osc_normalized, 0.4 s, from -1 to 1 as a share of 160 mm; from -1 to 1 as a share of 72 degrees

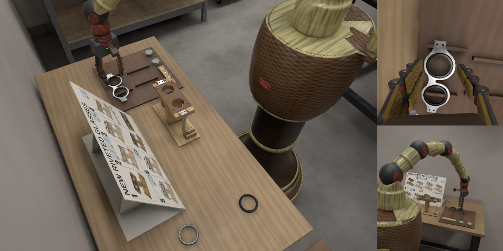R 634 -413 49, 1 0 -100, -99 -11 -1, 62. Base. Camera 860 465 858, -34 -49 -80, -83 56 1

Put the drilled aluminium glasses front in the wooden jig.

[0.001, 0.005, -0.075, 0.000, 0.000, 0.000, 0.06, 0.000, 0.000, 0.000]
